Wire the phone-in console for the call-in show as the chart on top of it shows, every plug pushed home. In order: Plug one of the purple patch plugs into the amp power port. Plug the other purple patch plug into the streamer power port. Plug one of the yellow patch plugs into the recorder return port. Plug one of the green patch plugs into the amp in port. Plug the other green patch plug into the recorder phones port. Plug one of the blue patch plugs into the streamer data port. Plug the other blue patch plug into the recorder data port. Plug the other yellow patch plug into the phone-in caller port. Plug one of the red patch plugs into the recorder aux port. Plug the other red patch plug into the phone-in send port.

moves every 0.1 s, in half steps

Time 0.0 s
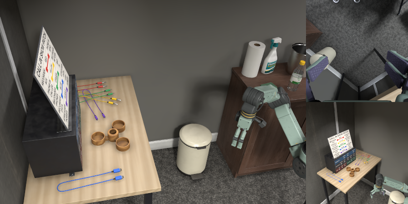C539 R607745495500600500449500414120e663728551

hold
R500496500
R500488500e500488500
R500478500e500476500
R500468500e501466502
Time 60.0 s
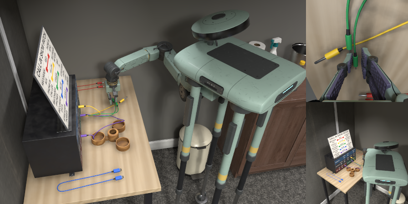C539 R444781607496599515404500472020e520718650

hold
hold
hold
hold
R504504499500498500500e503510503
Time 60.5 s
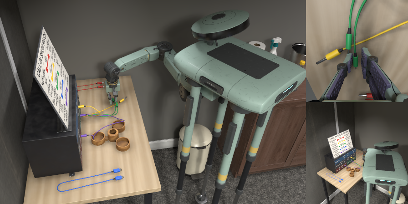C539 R444781607496599515404500472020e520718650

R508506499500496500480
R508506499500496500500
hold
hold
hold
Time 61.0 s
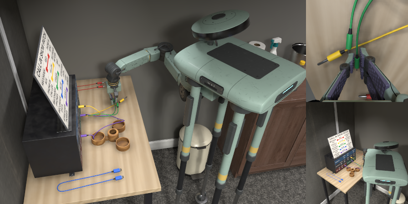C539 R445782607495599515405500469011e521720650

hold
hold
hold
R502478495
R503450486500498500500
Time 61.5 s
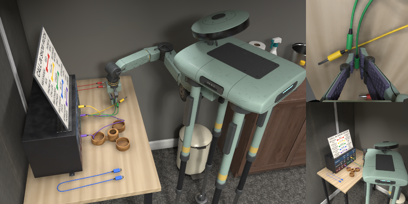C539 R445780606495599515405500469011e521719650

R505428464500488500500
R508422439500478500500
R510426418500472500500
R509436410501468497500
R508446402499462498500
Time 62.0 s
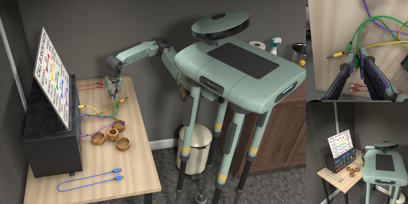C539 R447761590492599514413500451011e515708645

R507454398499460498500
R503464395500460500500
R501474394498458501500
R497482389498454501500
R493488386500452500500
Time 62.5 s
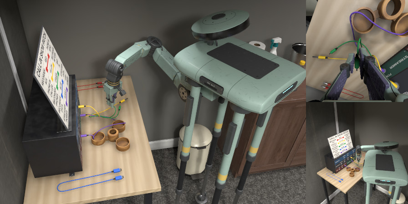C539 R448752562487599510438500421011e500703633

R493494386500452500500
R492498389497454499500
R490504388497454499500
R487512391498456501500e440514425
R480522392498456501500e441524422
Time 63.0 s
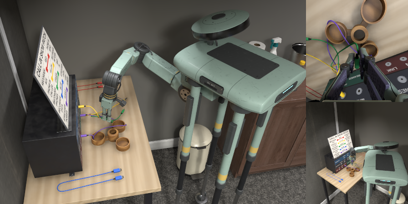C539 R445753531485599504477501403011e482704614

R476530396498458501500
R473540399498460501500
R471546400499462503500
R467552412499468503500
R464558422498472501500
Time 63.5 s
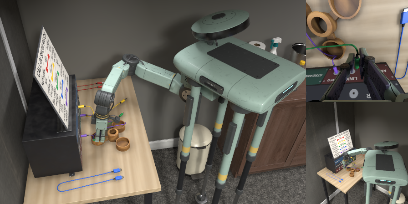C539 R438763505485599499513501401011e470711593

R465558449498482501500
R469552476
R480532493499498503500
hold
hold
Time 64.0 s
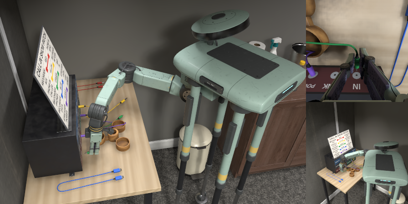C539 R432774497485599497521501402011e467716586

hold
R489498500
R480496497
R480498497
R486500497
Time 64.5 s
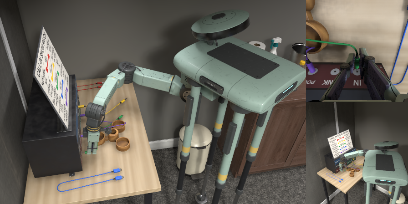C539 R429773497485599497521501402011e467716584

R490500496
R488500496
R487500499
R484500498
R482500498
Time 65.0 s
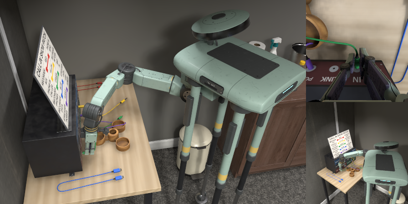C539 R427773496485599497522500402011e467717583

R481500497
R477500496
R474500495
R480500497
hold
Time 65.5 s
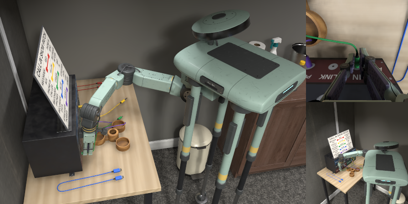C539 R425773496485599497521500402011e466717581

R489500500
R494500500
R498500501
R501500502
hold
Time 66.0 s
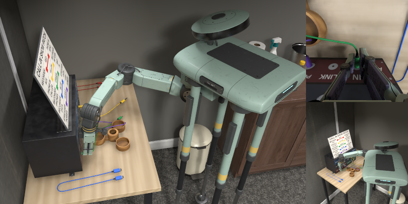C539 R425773496485599497522500402011e466717582

hold
hold
hold
R501498502500502500513
hold
hold
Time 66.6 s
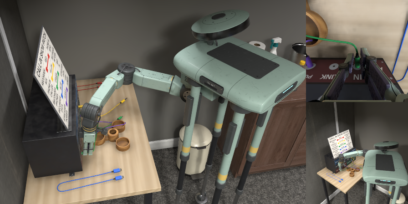C539 R425773496485599497521500402019e467717582

hold
hold
hold
R509490501
R521472504500502500500
R537460517500516500500
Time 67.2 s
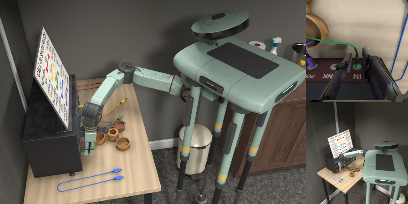C539 R427771497485599497520500402024e467715583

R548464535500538500500
R556476549500560500495
R557488557499574498500
R559494561499582498500e518484545
R557496563499584498500e519484542
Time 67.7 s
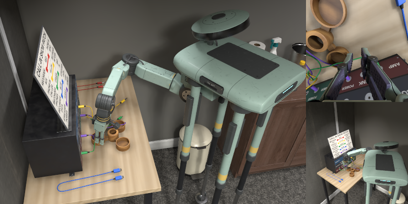C539 R441765509485599505466499406019e471708594

R557498561502582499500e520480539
R557498563502584499500e523478541
R554498565501584497500e524484544
R546496568499584498500e530482548
R534496575499584498500
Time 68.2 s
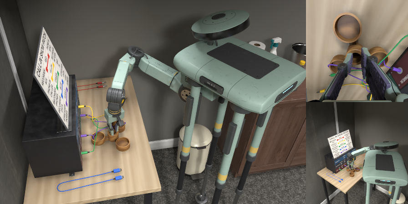C539 R456764526492599514411499455019e478703607

R520496582499584498500
R503494594501584497500
R489494597501582497500
R482494602502582499500
R481494598500576500500
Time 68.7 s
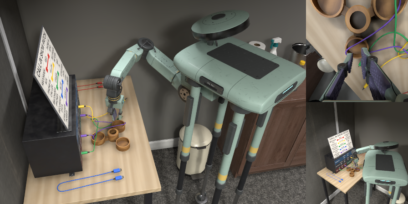C539 R456762551505599515405500530019e492699624

R483496582500564500500
R486496568502554499500
R491498542502534499500
R497500519500514500500
R500500504500504500500
